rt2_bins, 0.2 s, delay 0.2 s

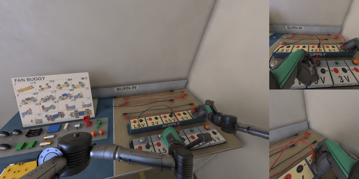R 551 -377 54, 50 43 -76, 71 -70 7, 0, tips 15 36 107, 19 57 109, 7 45 62, -10 43 55, -22 42 51. L 379 -216 63, 27 -56 -78, -91 -42 -1, 5, tips 18 -32 107, 18 -60 108, 6 -44 74, -10 -40 66, -21 -39 60. Base. Head 0 31. Camera 132 0 541, 80 0 -59, 0 -100 0

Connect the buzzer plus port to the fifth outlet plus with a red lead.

0 128 128 128 128 128 128 255 128 128 128 128 128 128 128 128 128 128 128 128 128 128 128 128 128 128 128 128 128 255 128 126 128 129 130 128 128 128 128 128 128 128 128 128 128 128 128 128 128 128
